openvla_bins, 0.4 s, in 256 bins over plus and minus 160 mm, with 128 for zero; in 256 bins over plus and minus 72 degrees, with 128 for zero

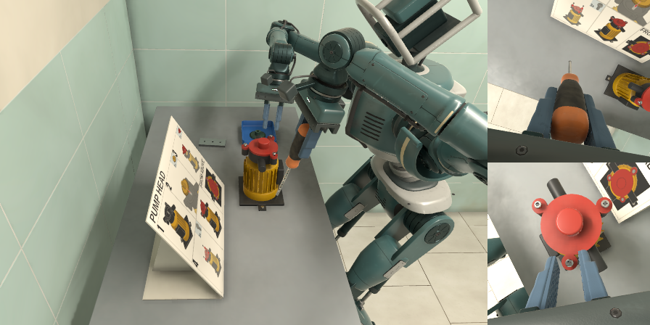R 82 -112 1143, -13 97 21, -97 -17 19, 24. L 116 -33 760, -23 75 62, -22 -66 72, 29. Base. Camera 808, 3 -80 -59

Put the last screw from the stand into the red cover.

98 76 153 127 154 147 57 120 78 191 142 83 79 0 128 128 128
